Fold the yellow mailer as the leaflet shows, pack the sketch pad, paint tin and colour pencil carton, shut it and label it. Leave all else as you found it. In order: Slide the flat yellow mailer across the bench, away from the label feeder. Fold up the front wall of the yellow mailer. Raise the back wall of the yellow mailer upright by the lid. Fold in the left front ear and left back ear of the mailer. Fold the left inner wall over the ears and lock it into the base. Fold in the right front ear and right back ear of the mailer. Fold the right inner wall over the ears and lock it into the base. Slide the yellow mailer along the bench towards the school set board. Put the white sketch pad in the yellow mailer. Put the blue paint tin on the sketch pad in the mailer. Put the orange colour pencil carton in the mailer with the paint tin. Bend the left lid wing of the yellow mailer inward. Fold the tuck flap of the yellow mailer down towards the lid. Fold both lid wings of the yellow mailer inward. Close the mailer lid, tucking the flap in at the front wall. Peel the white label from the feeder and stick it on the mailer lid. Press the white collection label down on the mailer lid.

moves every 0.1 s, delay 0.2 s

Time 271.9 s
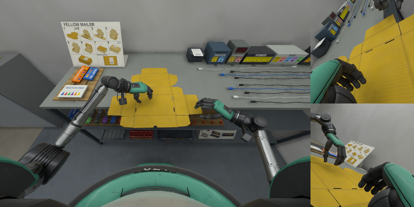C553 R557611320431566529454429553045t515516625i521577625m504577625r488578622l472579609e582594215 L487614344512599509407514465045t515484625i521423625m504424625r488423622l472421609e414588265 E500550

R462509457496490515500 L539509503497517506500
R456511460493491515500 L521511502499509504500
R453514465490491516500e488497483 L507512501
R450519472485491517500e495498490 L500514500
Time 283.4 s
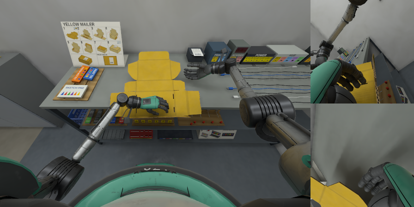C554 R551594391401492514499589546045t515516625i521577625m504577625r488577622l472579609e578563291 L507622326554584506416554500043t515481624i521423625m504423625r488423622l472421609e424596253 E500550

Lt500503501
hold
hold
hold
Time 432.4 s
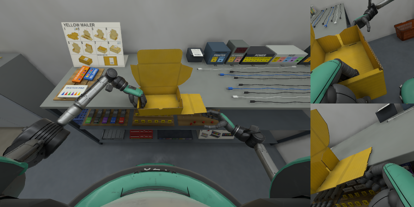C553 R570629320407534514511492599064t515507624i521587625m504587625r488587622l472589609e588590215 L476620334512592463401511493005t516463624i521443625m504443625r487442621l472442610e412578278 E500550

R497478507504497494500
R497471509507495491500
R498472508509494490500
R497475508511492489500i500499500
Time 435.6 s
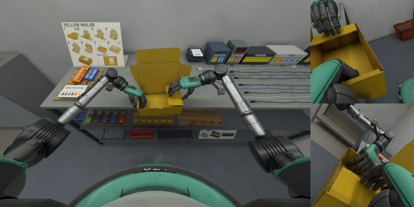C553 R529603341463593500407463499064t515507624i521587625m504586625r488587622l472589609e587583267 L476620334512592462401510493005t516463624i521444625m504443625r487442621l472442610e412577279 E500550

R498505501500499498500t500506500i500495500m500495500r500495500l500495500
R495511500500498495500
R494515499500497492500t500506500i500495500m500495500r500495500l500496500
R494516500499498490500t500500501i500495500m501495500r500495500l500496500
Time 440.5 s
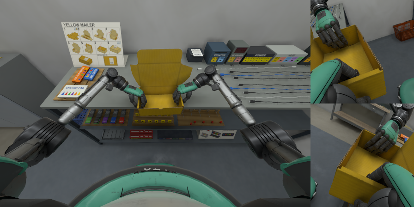C553 R535618341483595474402482501004t515537622i520556625m504557625r488561621l472560609e582579276 L476619334512592462401510494004t515462624i522444625m504443625r488443621l472443609e413577279 E500550

R500510503488501499500t501510497
R500510502489502499500
Rm501496499
R501510502
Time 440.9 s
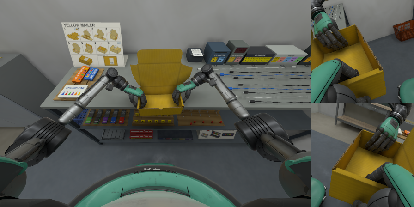C553 R534618341485592463401484501005t516536623i521555626m504556625r488561621l473560609e578576282 L476619334512592462401510494004t515462624i522444625m504443625r488443621l471443609e413577279 E500550

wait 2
Rt500508498i499494498m500498499 Lt503476490i499512495m500506497l501502500
Rt500503499i500498499m500499499 Lt501491497i499504498m500502499r500501500l500501500
Rt500499500i500501500m500501500l500501500 Lt500501500i500499500m500499500r500499500l500499500
Rt500499500i500501500m500501500r500502500 Lt500501500i500499500m500499500r500499500
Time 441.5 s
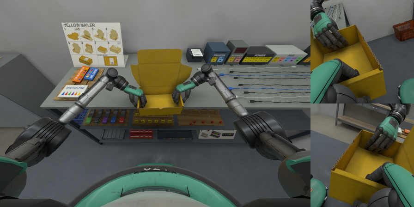C553 R534618342485591462401485502005t516536623i521555626m505556625r488561621l473560609e578575283 L476619334512592462401510494004t515462624i522444625m504443625r488443621l471443610e413577280 E500550

Rt500498500i500502500m500502500r500503500l500502500 Lt500501500i500498500m500498500r500498500l500498500
Rt500498500i500502500m500503500r500503500l499503500 Lt501501500i500498500m500498500r500497500l501498500
Rt500495500i500506500m500506500r500505500l499506500 Lt501505500i500495500m500495500r500495500l501495500
Rt500490501i500512500m500511501r500509501l499509500 Lt501512500i500490500m500490500r500491500l501491500
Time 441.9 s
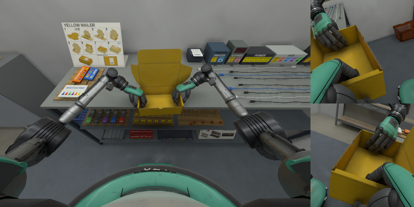C553 R534618342485591462401485502009t516533623i521557626m504557625r488562621l473561609e578575283 L476619334512591461401510493008t514465624i522442625m504442625r487441621l470441610e413577280 E500550

Rt500492501i500510500m500509500r500506501l499508501 Lt500510500r500492500l501492500
Rt499496501r500502500l500508500 Lt500506500r500494500l502492499
Rr500499500
Rl501503500
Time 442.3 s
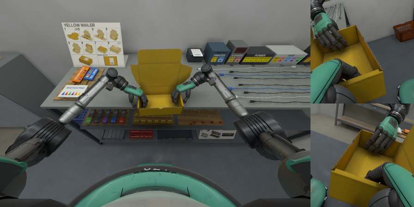C553 R534618342485591462401485502027t516525624i521568626m504568625r488570622l472571609e578575283 L476619334512591461401510493027t515474624i521433625m504433625r487433621l470433610e413577280 E500550

Ll501499500
Rl500499500
hold
Rl500498500
R501509501l500498500 L494512499493497500500
R504503500499501499500l500498500 L493506499498496499500
R507495499505501498500l500498500 L492498498505494498500
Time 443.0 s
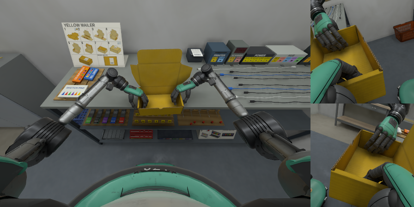C553 R534618342485591462401485502030t515524624i521569626m504569625r488569621l473575609e578575283 L476619334512591461401510493030t515476624i521431625m504431625r487430621l472429609e413577280 E500550

R506484500510502501500 L493487499509494495500
R504473501513503505500l500498500 L496476502512495493500
R501469502514503510500 L500470505514496492500
R500471503513503512500 L503471509515497493500
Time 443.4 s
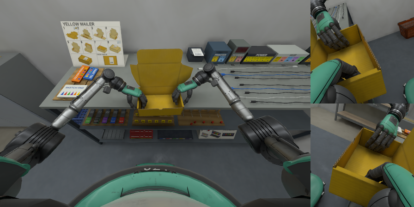C554 R536616340487594470401486501030t515524624i521569626m504569625r488569621l473573609e583577277 L475617332515594469401512490030t515476624i521431625m504431625r487430621l472428609e408578273 E500550

R501477507512502514500 L502474516516498497500
R503484510510502515500 L502479521515499502500
R507490510508501514500l500501500 L501486516511500503500
R510494509507501512500 L501494507
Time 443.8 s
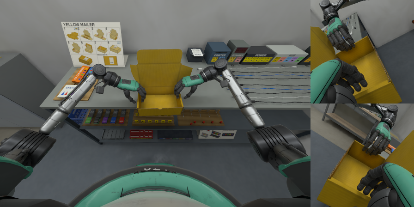C553 R536604343472595489404472500030t515524624i521569626m504569625r488569621l473571609e587579272 L476606338524597490403523490030t515476624i521431625m504431625r487430621l472428609e404578270 E500550

R509501506504500507500
R506508502
R503513500
R501514500500500500500
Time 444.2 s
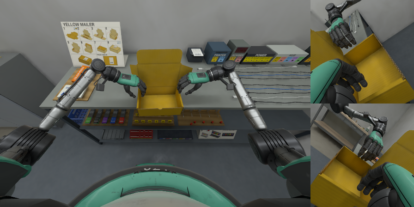C553 R538601347456590499410456498030t515524624i521569626m504569625r488569621l473572609e587580270 L476603342521598500403521492030t515476624i521431625m504431625r487430621l472428609e404577272 E500550

R500515500
R500517500
R499517500m499498502
hold
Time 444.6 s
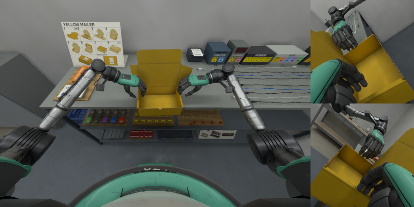C553 R539605348455589500411455497031t515524624i521570626m505571624r488569621l473572609e587581270 L476603342521598500403521492030t515476624i521431625m504431625r487430621l472428609e404577272 E500550

Rm499496503
Ri500497499m499495503
hold
Rm499494503
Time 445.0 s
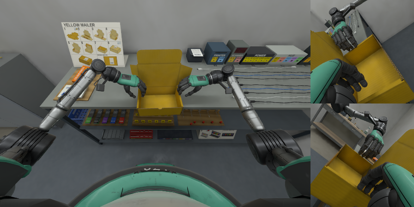C553 R539605348453589501412454496032t515524624i521571626m504572624r488569621l473572609e586581271 L476603342521598500403521492030t515476624i521431625m504431625r487430621l472428609e404577273 E500550

hold
Ri500497500
Rm499494503
Rm499494502
hold
L500502504
Rm500494502 L500503505
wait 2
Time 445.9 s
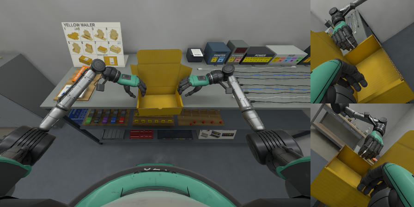C553 R539605348453588501412453496031t515524624i521569626m504571625r488569621l473572609e586581271 L476603343521598500403521492030t515476624i521431625m504431625r487430621l472428609e404577273 E500550

Ri500498499m499493501 L500501503
hold
R498515500 L500502503
R499505501 L500508503499501503500
R498494501498501495500m500493501 L499516503499502505500
R492490498498501489500i500501501 L499522502499502507500
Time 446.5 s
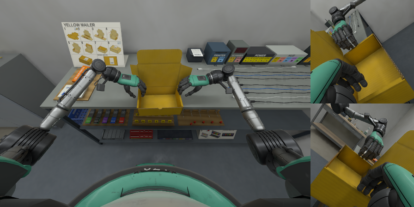C553 R539605348453588501412453496030t515524624i521568625m504570625r488569621l473572609e586581271 L476603343521598500403521492030t515476624i521431625m504431625r487430621l472428609e404577273 E500550

R485490494500501482500i500502501m500497500 L500523500500501507500
R483496491501501480500m500504499 L501516498500500505500
R486505492501502481500m500505499
R491517494500501485500 L500501499500500501500
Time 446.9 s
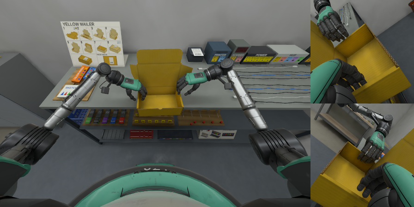C554 R536602345469595500405469498027t515524624i521569626m504564627r488569621l473572609e588580270 L475612342512599498401512495030t515476624i521431625m504431625r487430621l472428609e405577273 E500550

R496525497500500488500
R499520499500500493500
Rm500501500
R500501499
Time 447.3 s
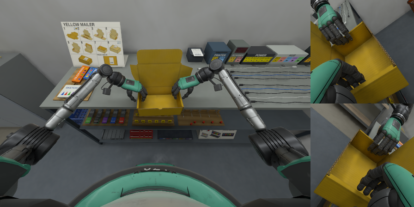C553 R534609344489599500401489499030t515524624i521569626m504569626r488569621l473572609e588579270 L475613342511599498401510494030t515476624i521431625m504431625r487430621l472428609e406577273 E500550

hold
hold
hold
hold
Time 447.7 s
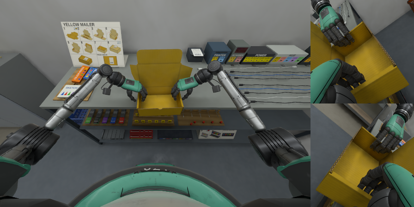C553 R534610344490599500401490499030t515524624i521569626m504569626r488569621l473572609e588580270 L475613342511599498401510494030t515476624i521431625m504431625r487430621l472428609e406577273 E500550

R500499499 L500499498
R501499498
hold
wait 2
Rt500503500i500497500m500497500r500497500l500497500 L500500499t500497500i500501500m500503500r500503500l500503500
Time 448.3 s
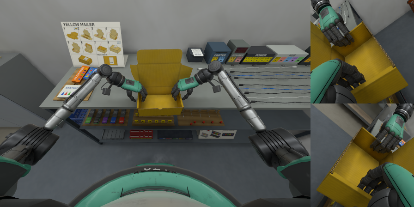C553 R534610343490599500401490499030t515524624i521569626m504569626r488569621l473572609e588580270 L475612342511599498401510494030t515476624i521431625m504431625r487430621l472428609e406577273 E500550

Rt500505500i500494500m500494500r500495500l500495500 L500500498t500495500i500504500m500505500r500505500l500505500
R499500499t500505500r500495500l500495500 Lm500505500l500505500
Rt500505500i500494500m500494500r500495500l500495500 Lt500496500i500504500m500505500r500505500l500505500
Rt500504500i500494500m500494500r500495500l500495500 Lt500496500i500504500m500505500r500505500l500505500
Rt500504500i500494500m500494500r500495500l500495500 Lt500496500i500504500m500505500r500505500l500505500
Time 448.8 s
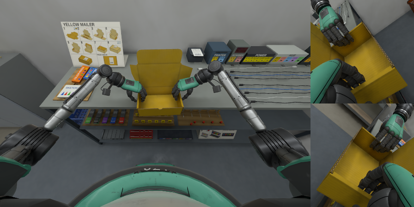C553 R534610343490599500401490499021t515529624i521564626m504564626r488565622l473568609e588580270 L475612341511599498401510494022t515472624i521434625m504435625r487434621l472433609e405577273 E500550

Rt500505500i500494500m500494500r500495500l500495500 Lt500496500i500504500m500505500r500505500l500505500
Rt500505500i500494500m500494500r500495500l500495500 Lt500496500i500504500m500505500r500505500l500505500
Rt500505500i500498499m501499499r500495500l500495500 Lt500496500i500504500m500500499r500501500l501501500
R501499500t500505498i500496498m501497498r500499499l500493500 L499499500t499496500i500504500m500499499r500499500l501499500
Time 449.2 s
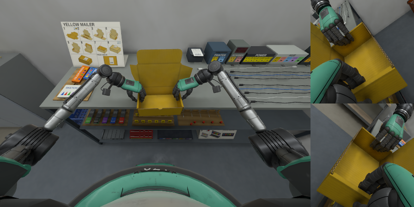C553 R534610343490599500401490499009t515534625i521558626m503558626r488559622l473562609e588580269 L475612341511599498401511494013t515467624i521439625m504441626r487440622l472439609e405577273 E500550

R501494500t501513495i499492497m501495497r500497499l500499500 L499494500t499500500i500504500
R503490499t502521492i499488496m500493497r500496499l501498500 L501490499t500497498i499502499m500503499r500502499l500501500
R512491491t502522491r500497499l501497499 L510491492t501489496i499506497m500506498
R523496481500502500500t502521492i499488495m500493497r501496498l501497499 L521496484500501500500t502481493i499509496m500507498r501503499
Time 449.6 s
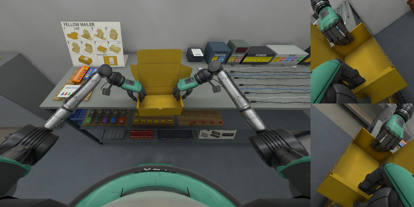C553 R534609343490599500401490499006t515535624i521555625m504556625r487557622l472557610e588580270 L475612341511599498401510495008t515464625i522442626m504440625r487440622l472439609e405577273 E500550

R529499475e527498472 L528499479500502500500t502481493i499510496r501503499l501502499
R530499475500503500500 L529499479500502500500
R530499475r500497499 L528499479500502500500
R528499477500503500500 L526500481m501506497l500501500
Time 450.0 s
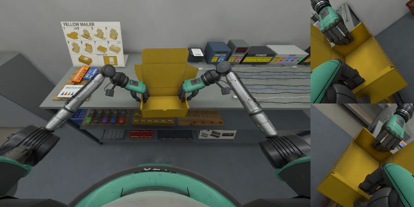C554 R541607337490599500401490500004t515536624i521555625m504556625r488556622l472557609e595579263 L482609336511599498401510496005t515462623i521443625m504442625r488441622l472439609e406578272 E500550

R518500485 L517500487
R508500494
hold
hold
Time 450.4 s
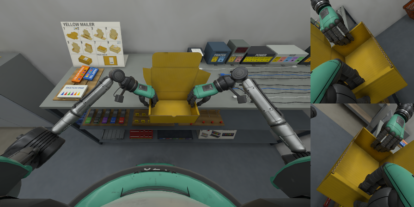C553 R550607328490599501401490503004t515536624i521555625m504556625r487557622l472557609e603577253 L492609329510599498401510498005t515462623i520443625m504442625r488441622l472439609e409580272 E500550

hold
L499499500500500500500 B503505500
B507515500
L498500501 B513527500
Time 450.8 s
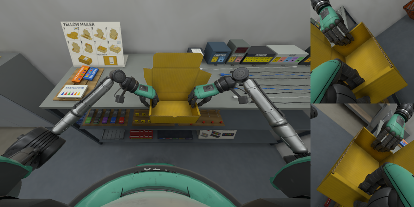C554 R551607328490600501401490503004t515536624i521555625m504556625r487557622l472557609e603577252 L492609329510599498401510498005t515462623i520443625m504442625r488441622l472439609e409580272 E500550

R496499502 B519538501
Rm501494498r501496498l502498499 B524547501
B527554501
B529559501
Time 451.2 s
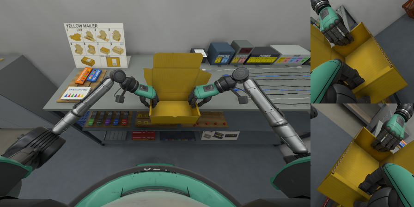C553 R550607328490599501401490503004t515536624i521555625m504556625r487557622l472557609e602577253 L492609329510599498400510499005t515462623i520443625m504442625r488441622l472439609e408580273 E500550

Lt502483494i500509497l501502499 B531562501
B531563501
B531561501
Ri500489496r500497499l501499500 B529558501
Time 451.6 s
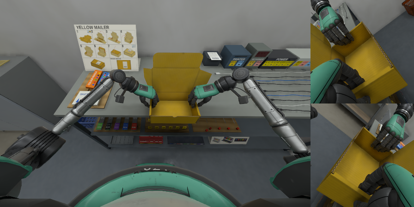C553 R550607328490599501401490503004t515536624i521555625m504556626r488556622l473558609e603577253 L492609329510599498401510499005t515462623i520442625m504442625r488441622l472439609e409580272 E500550

B527552501
B522545501
R502499499500500501500 B518536501
B512526500
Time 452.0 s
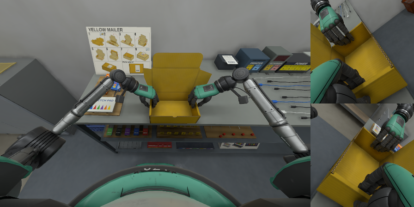C554 R551607328490600501401490503004t515536624i522555626m504556626r487557622l473558609e604577252 L492609329511599498401511499005t515462624i521442625m504442625r488441622l473439609e410580271 E500550

B507514500
hold
R504500498
hold
